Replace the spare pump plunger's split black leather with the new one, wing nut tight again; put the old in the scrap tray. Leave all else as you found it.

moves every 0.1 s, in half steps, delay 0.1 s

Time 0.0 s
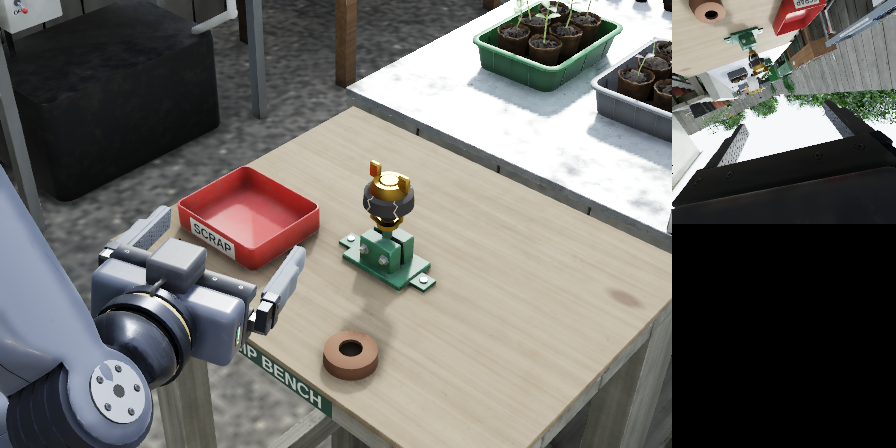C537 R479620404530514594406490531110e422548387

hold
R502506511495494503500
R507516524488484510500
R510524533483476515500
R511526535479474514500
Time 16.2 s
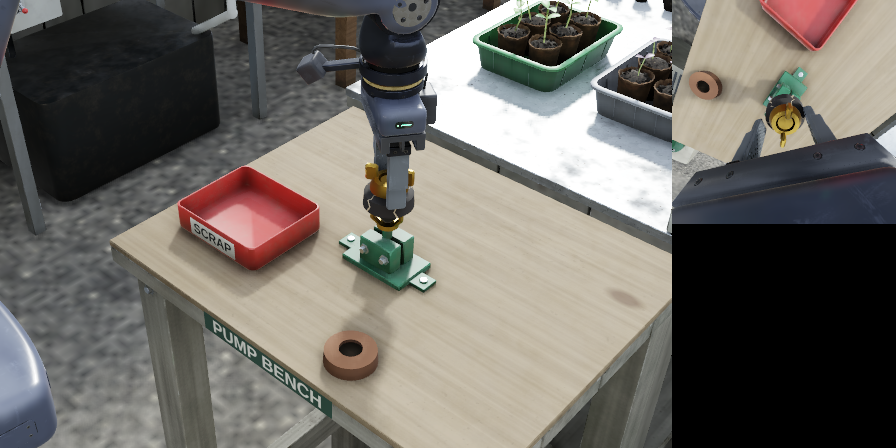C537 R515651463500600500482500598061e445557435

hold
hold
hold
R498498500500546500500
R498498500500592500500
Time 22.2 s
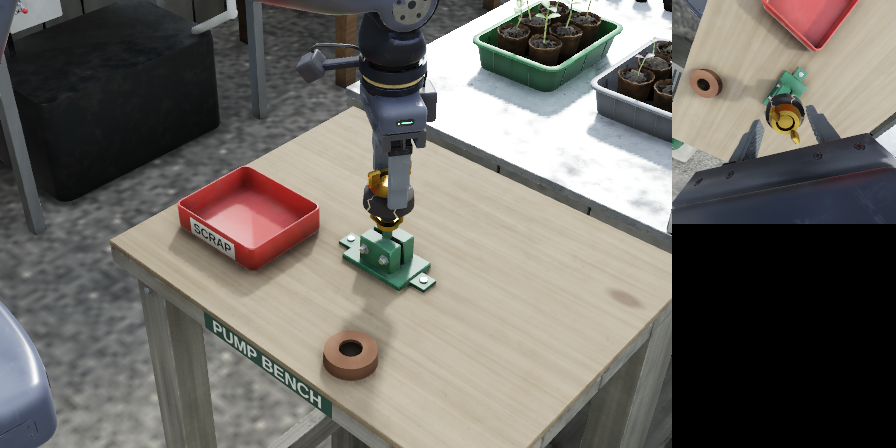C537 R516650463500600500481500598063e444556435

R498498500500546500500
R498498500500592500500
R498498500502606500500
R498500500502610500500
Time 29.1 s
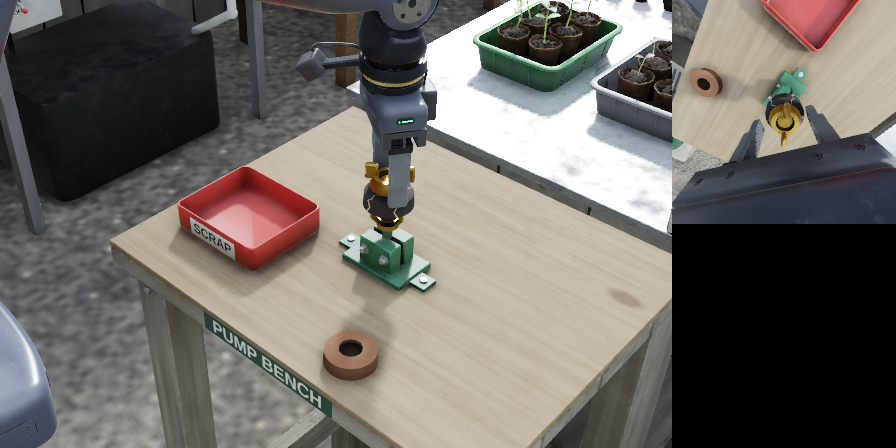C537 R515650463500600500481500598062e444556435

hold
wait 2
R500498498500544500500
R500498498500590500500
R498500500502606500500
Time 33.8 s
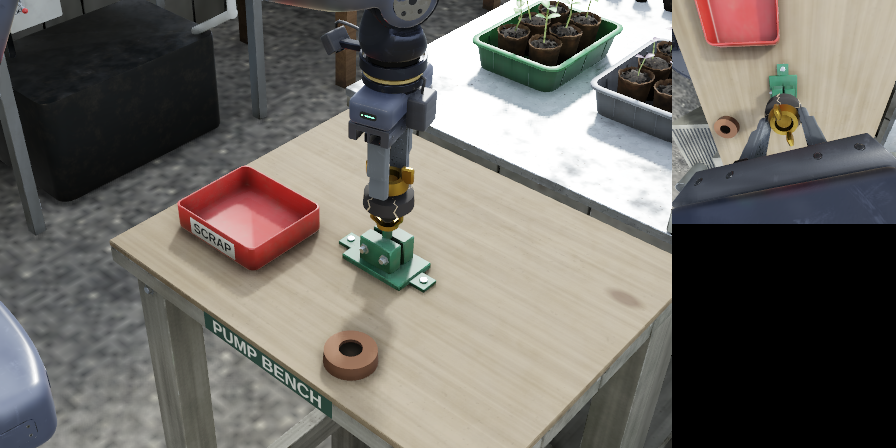C537 R515650464500600500538500593043e444556435

R499500496500400498520
R499500496500436500500
hold
hold
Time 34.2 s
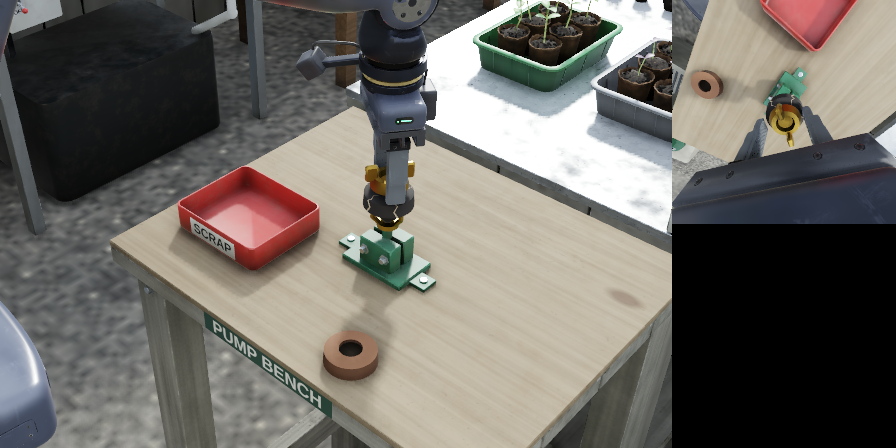C537 R515650463500600500481500598057e444556435

R500498500
hold
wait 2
R498498498500544500500
R498498498500590500500
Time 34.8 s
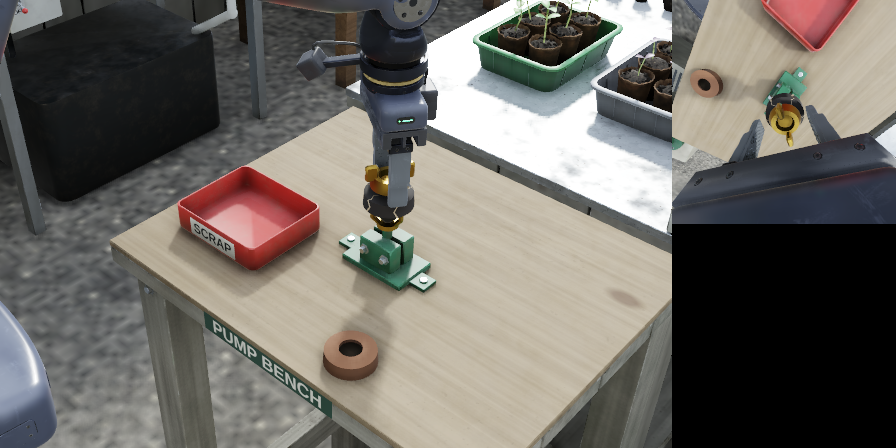C537 R515650463500600500485500599063e444556435

R498498500500608500500
R498498500502606500500
R500498500502608500500
R500500498502608500500
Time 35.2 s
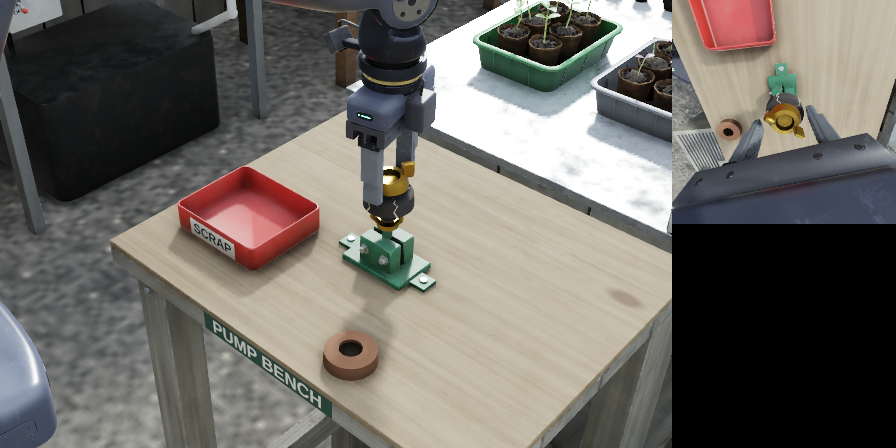C537 R515649463500600500561500579063e444556435

R498500500500608500500
R498498500500608502500
R498498500502608502500
R498498498502606500500
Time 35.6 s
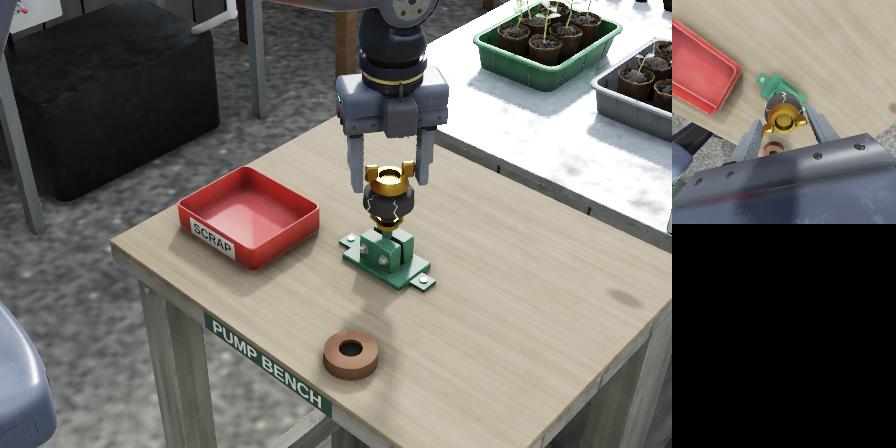C537 R515650464500600500600500510063e444556435

R498498498502608500500
R498498500502608500500
R500500500500606500500
R500498498500606500500
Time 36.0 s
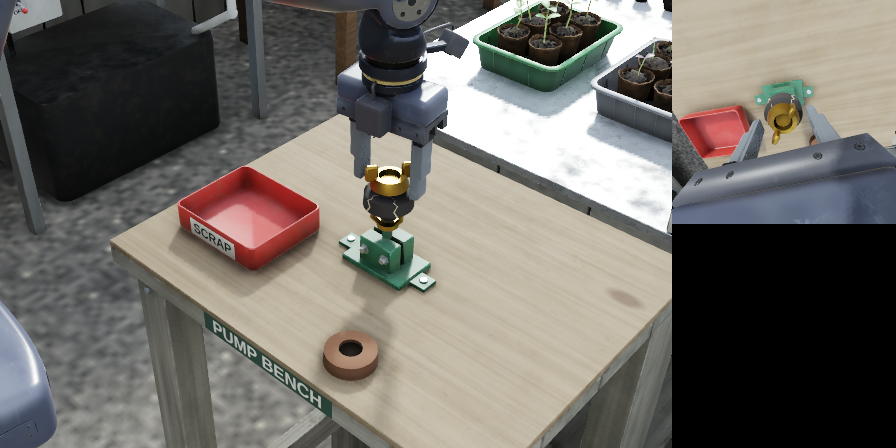C537 R515649463500600500575500434063e444556435

R498498498502608500500
R498498500502608500500
R498500500502608502500
R498500500502602502460
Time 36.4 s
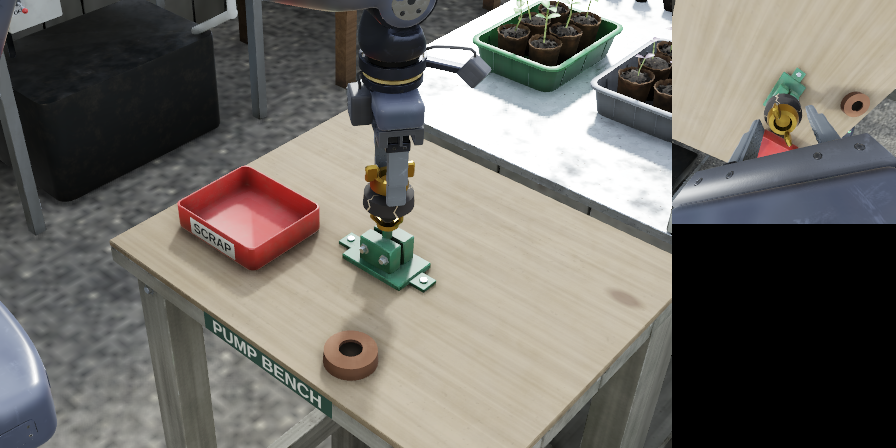C537 R515649463500600500504500400063e444556435

R498498498500566500460
R500498498500526498460
R500498500500504500460
R498498498500500500460
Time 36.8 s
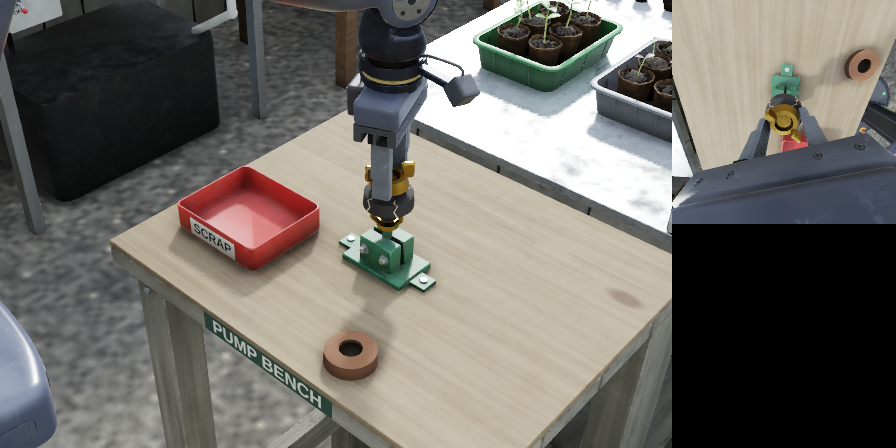C537 R516649464501600500464500407044e444556435

R496498497500500500490
R498498498500500500490
R498498498500498500490
hold
R499498496500500500500
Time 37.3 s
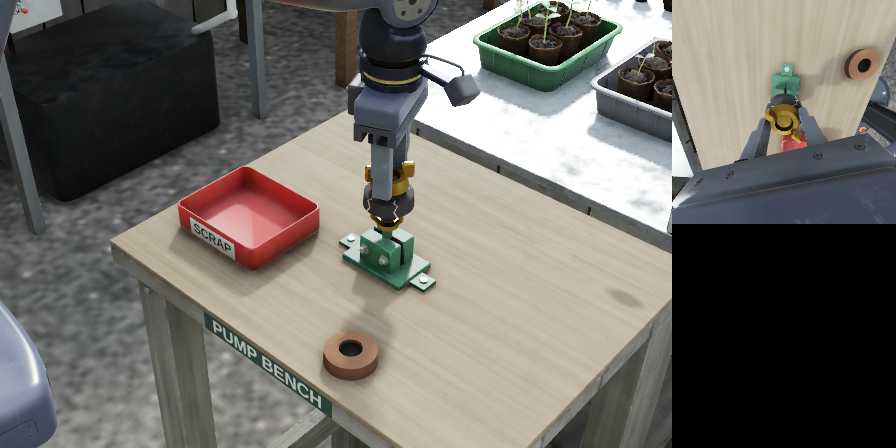C537 R516649464500600500464500407043e444556435

hold
hold
R498498498500458500500
R498498498498416500500
R497498495498402500500
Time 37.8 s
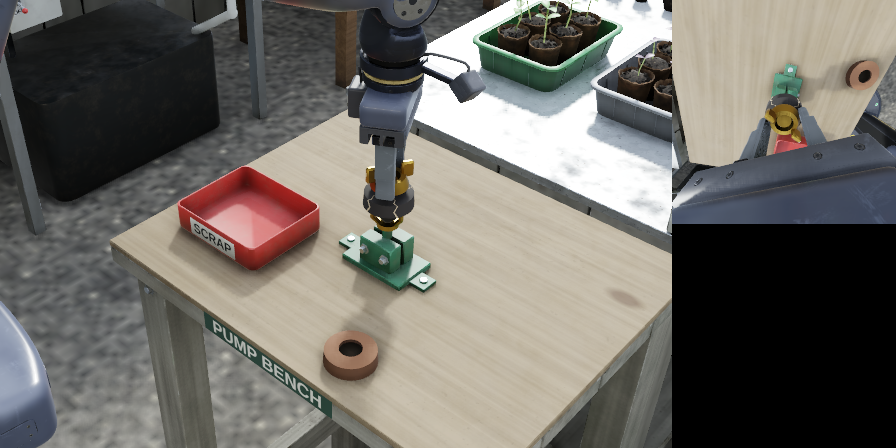C537 R516649464500600500476500403043e444556435

R497498495498400500500
R497498495498400500500
R497498495498400500500
R499498496496400497500
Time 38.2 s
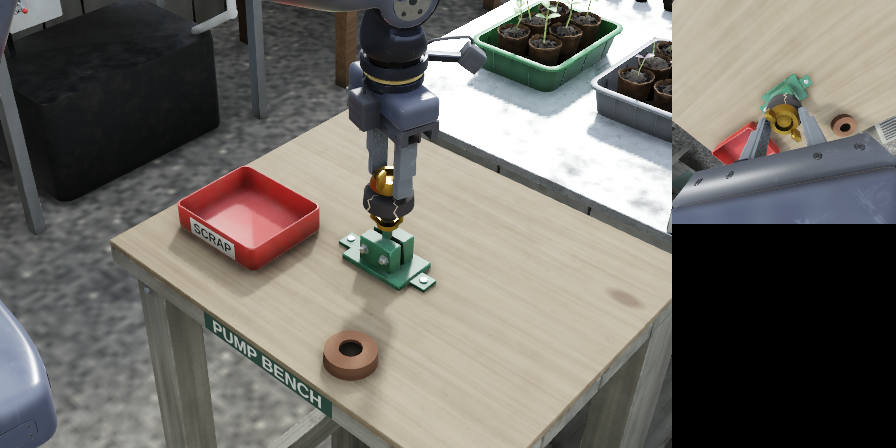C537 R516649464500600501556501417043e444556435

R499498496496402497500
R499498496496400497500
R499500496496400497500
R499500496496400497500
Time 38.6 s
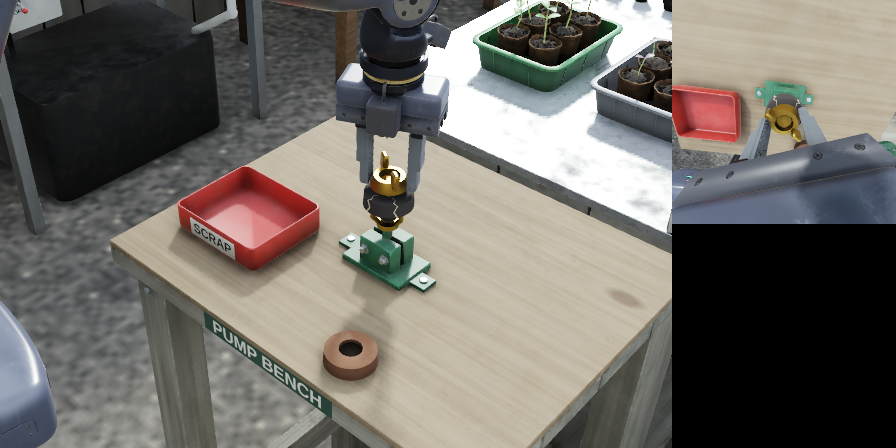C537 R515649464500600501598500478043e444556435

R499500496498402498500
R499500496498400498500
R499498496498406498500
R499496496498444498500
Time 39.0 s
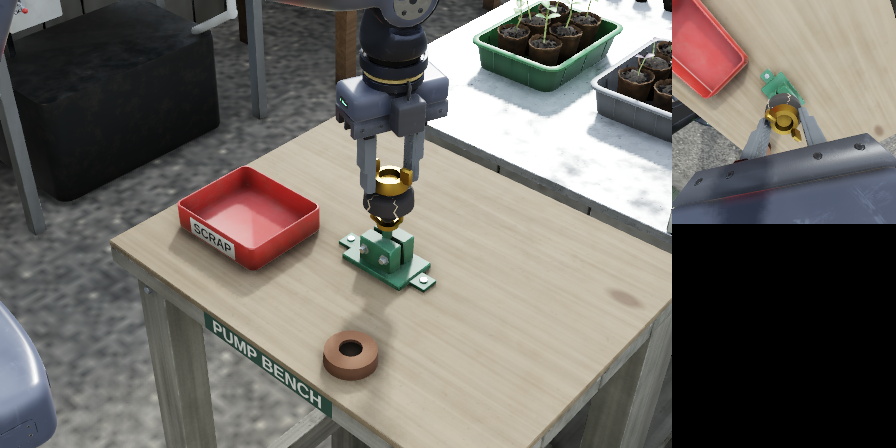C537 R515649464500600500586500550043e444556435

R499492496498482498500
hold
R499494496500500500500
hold
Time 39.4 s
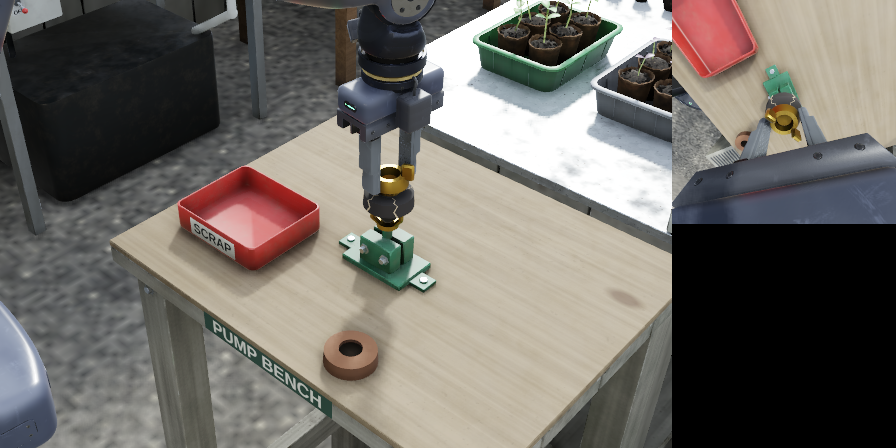C537 R515649464501600500577499564043e443556435

hold
hold
R502470492498510500500
R505448487498522502500
R511458474500530500500
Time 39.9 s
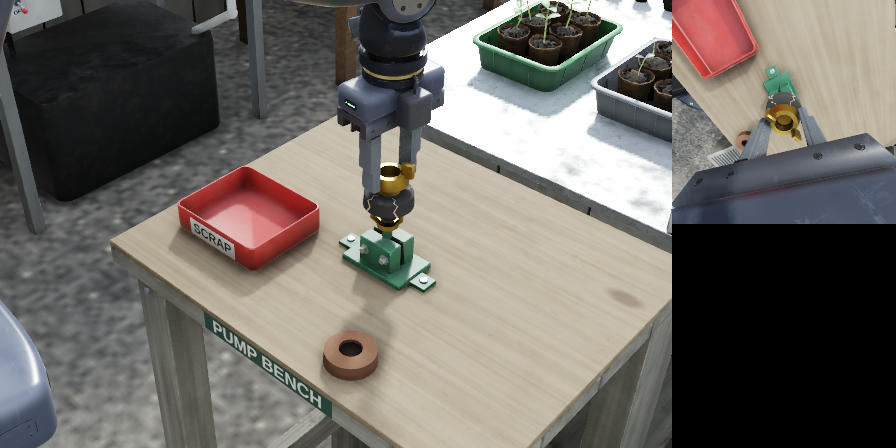C537 R516646463500600500579500562043e443555434

R520486461500534500500
R525510456500536500500
R525526456500536500500
R523530458500536500500
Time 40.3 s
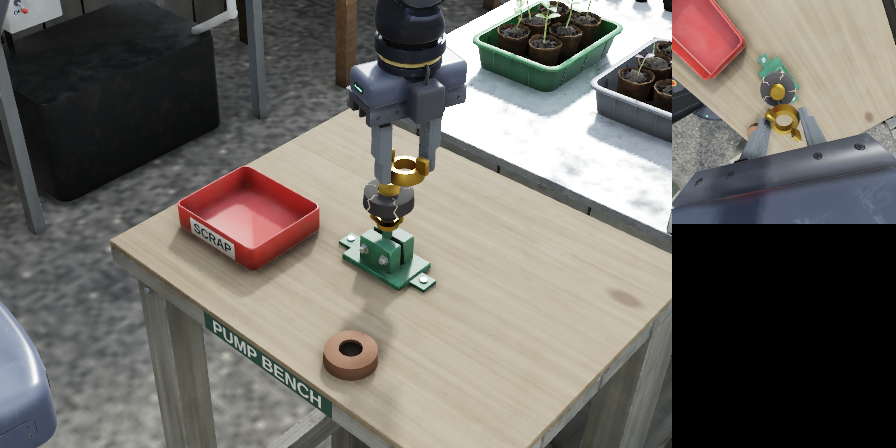C537 R519641457500600499590500544043e444556432

R523530458500536500500
R523530458500536498500
R523532456500536498500
R523532456500536500500
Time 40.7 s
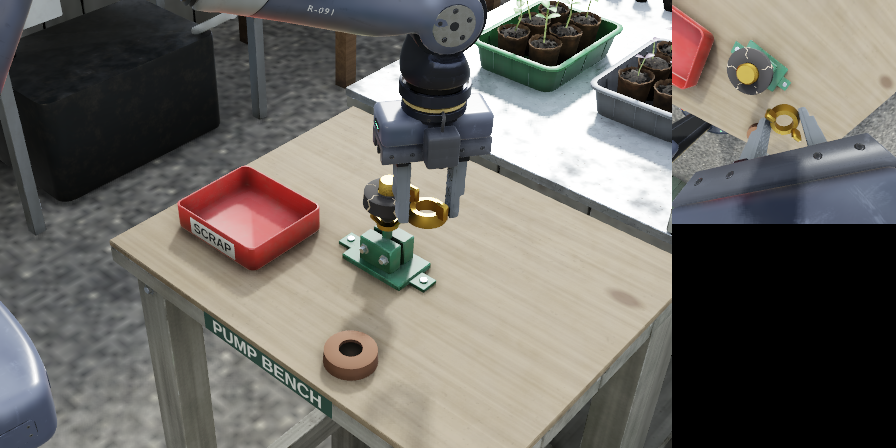C537 R525649447500600500599500514043e450559429

R523534458500536500500
R521540459500536500500
R518544463500534500500
R515552468500536500500
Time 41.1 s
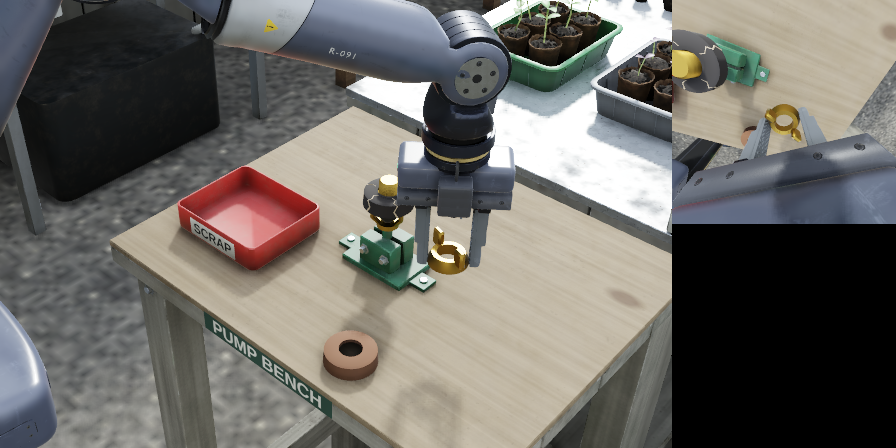C537 R530656439500600500600500490043e455563425

R511558478500534498500
R504560489500530498500
R501556496500526500500
R498544500500516500500
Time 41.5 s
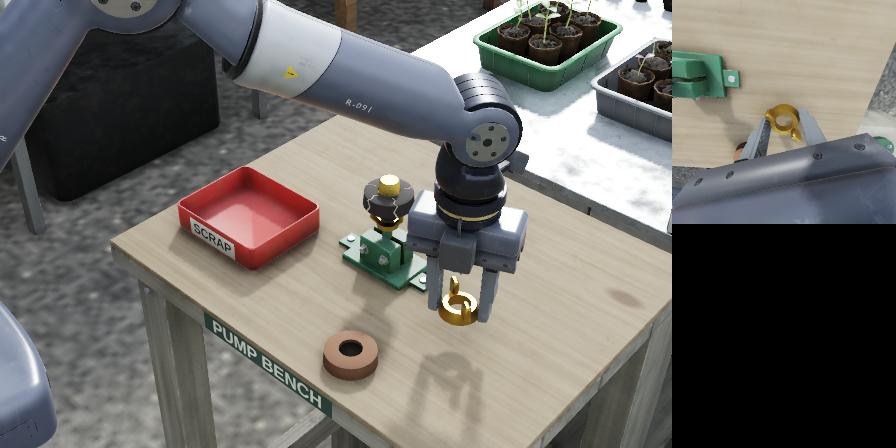C537 R533671433500600500592500462043e461569424

R498530500500506500500
R498512500
R498502500500500500525
hold
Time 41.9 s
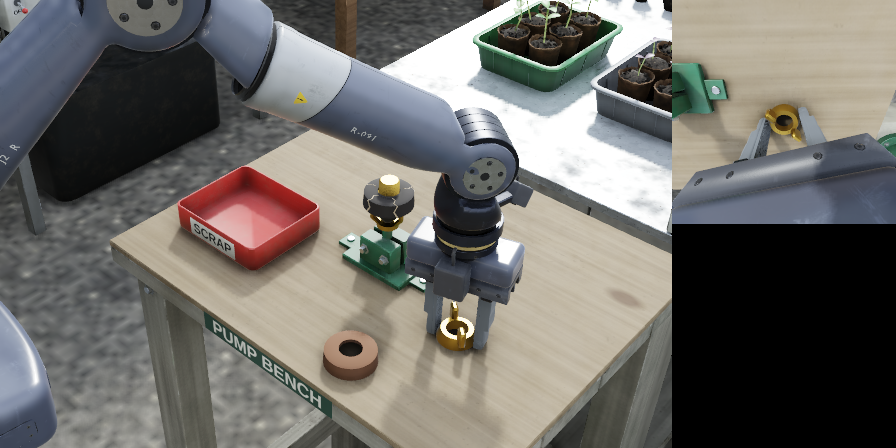C537 R533678433500600499589500455043e464572424

hold
hold
hold
hold
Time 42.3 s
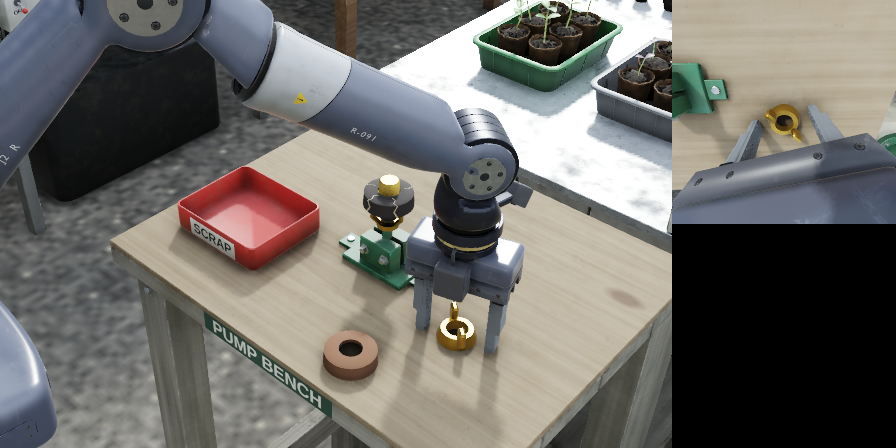C537 R533678433500600499589500455068e464572424

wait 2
R500468500501504496500
R500438502501510494500
R497424504502518488500
R496426507505524485503
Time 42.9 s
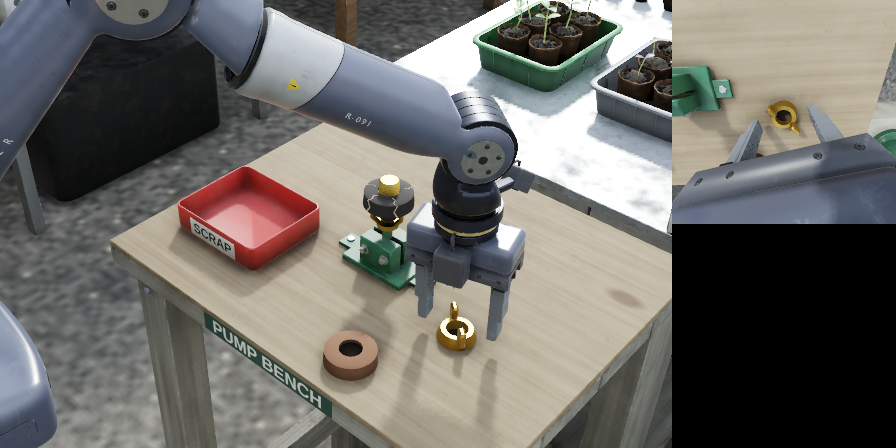C537 R533671433502600500588498452068e461568424

R493422515506528483500
R489426522508528483500
R483426533510528482500
R477428544510526480503
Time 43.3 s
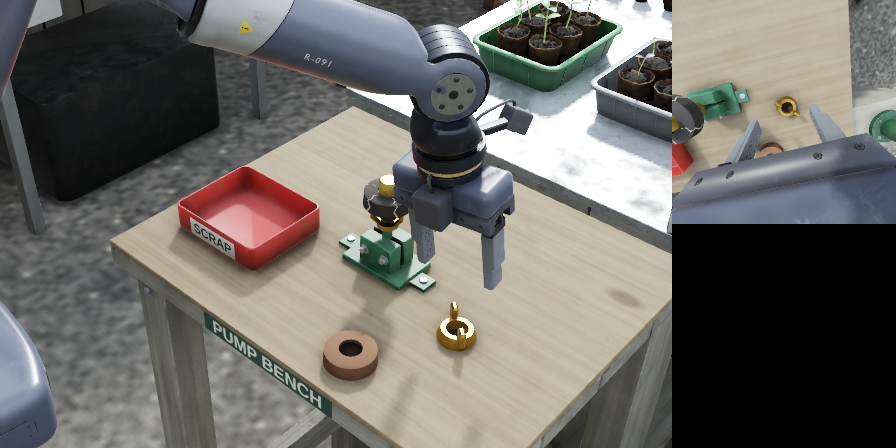C537 R532655436515599502575490435071e450558424

R465440560512524480500
R459450571516522481500
R453460578520520482500
R454474576522520482503
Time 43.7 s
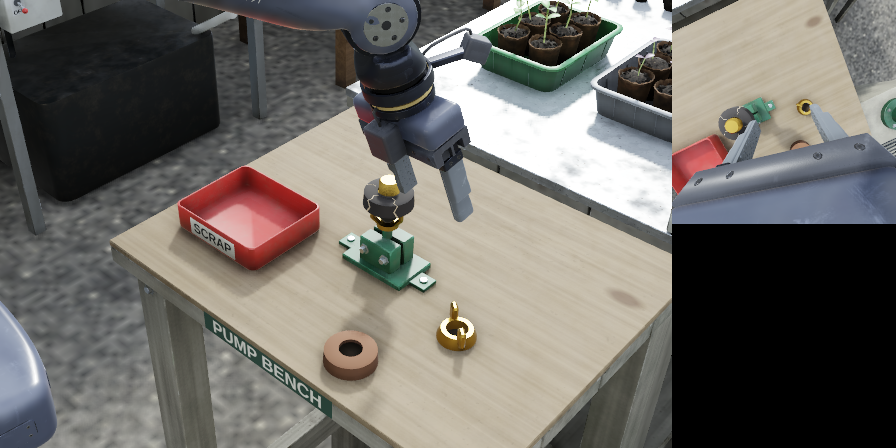C537 R525642449531595507560487421074e434549426

R462506566524520484500
R474536548523520486500
R489550524520520490500
R499552506516518491500
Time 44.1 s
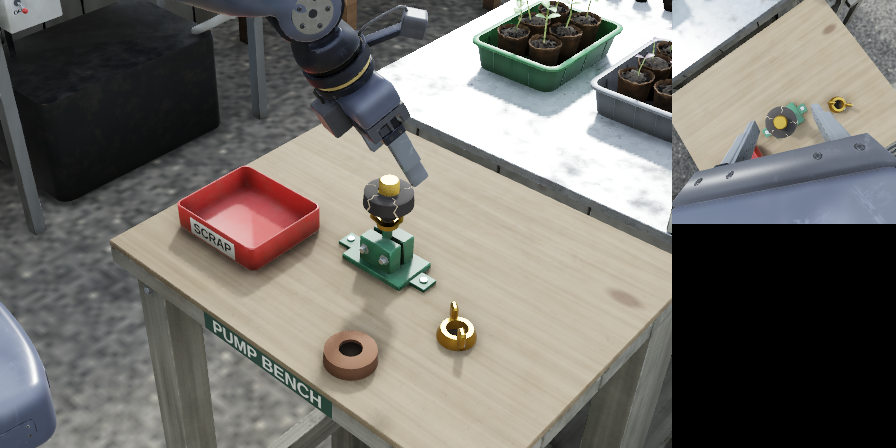C537 R517643463544588517545494411077e426545427

R500548500509510494500
R500540498504504499500
R500522498
hold
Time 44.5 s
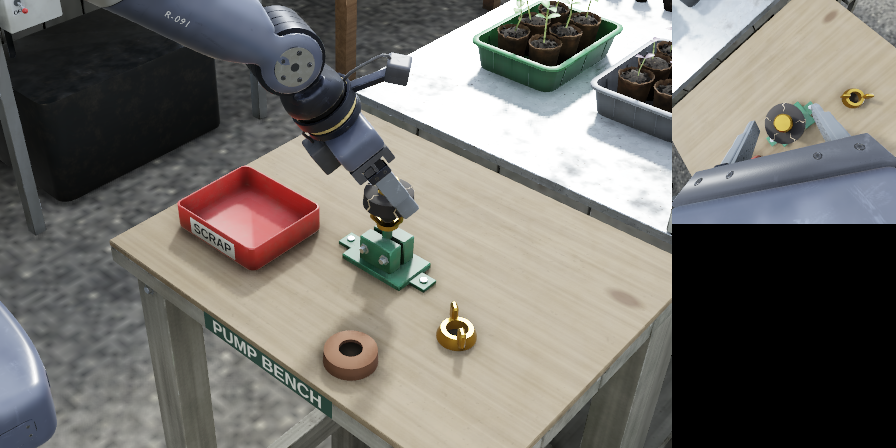C537 R517653464550585519537500407077e430547429

hold
R498498500500500500460
R500500500500500500460
R500500500500500500460
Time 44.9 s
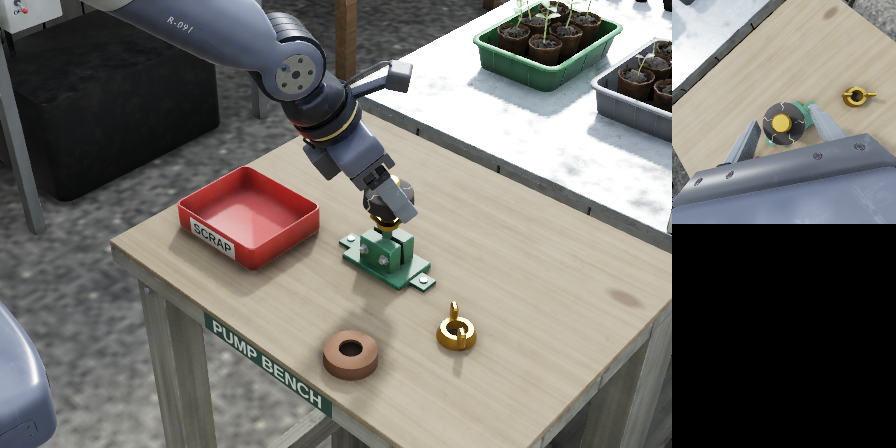C537 R517654464549585519537500407068e430548429

R500500500500500500460
R498498500500500500490
R499498496500500500490
R498498498500500500490
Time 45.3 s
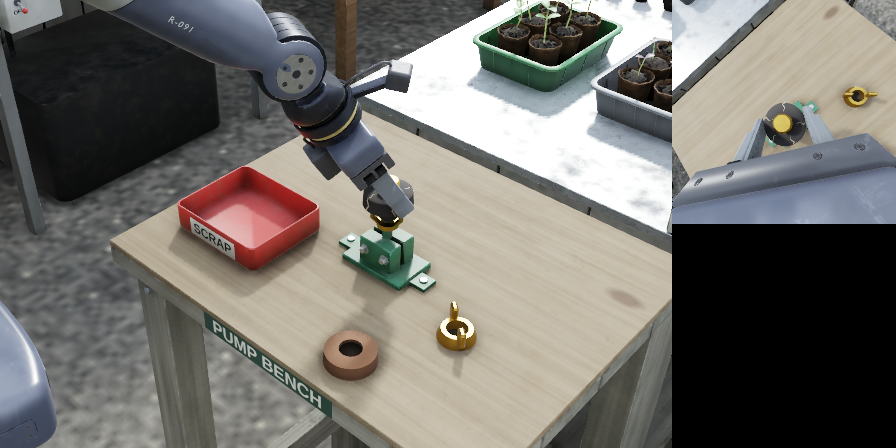C537 R517654464549585519537500407055e431548430

R498500498500500500490
hold
hold
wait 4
R498464498
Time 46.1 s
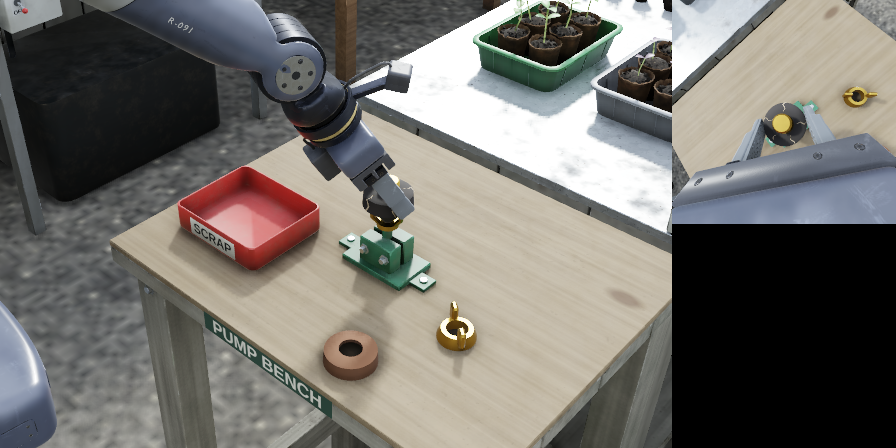C537 R517654464549585520537500407056e431548430

R494434501
R469436510500494500500
R440460522500488500500
R420488533500486500500
